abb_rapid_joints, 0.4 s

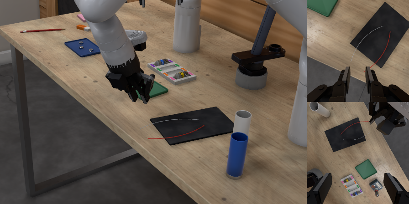R joints 53 23 11 73 -11 81 25, 376 53 334, -5 12 -99, 92 -39 -9, 85. L joints 19 47 8 77 -19 81 138, 476 142 126, -43 -14 -89, -57 81 15, 27. Camera 963 1149 731, -41 -77 -49, -89 45 4
T_ROB_R: MoveAbsJ [53.0,23.1,10.8,73.1,-11.1,81.5,24.8], vmax, fine, tool0;
T_ROB_R: g_MoveTo 85.3;
T_ROB_L: MoveAbsJ [18.9,46.7,8.0,77.1,-19.3,81.3,138.2], vmax, fine, tool0;
T_ROB_L: g_MoveTo 27.3;

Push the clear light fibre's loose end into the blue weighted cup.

T_ROB_R: MoveAbsJ [52.9,23.2,10.8,73.1,-11.2,81.5,24.9], vmax, fine, tool0;
T_ROB_L: MoveAbsJ [15.4,54.7,1.7,72.2,-18.3,83.0,152.2], vmax, fine, tool0;
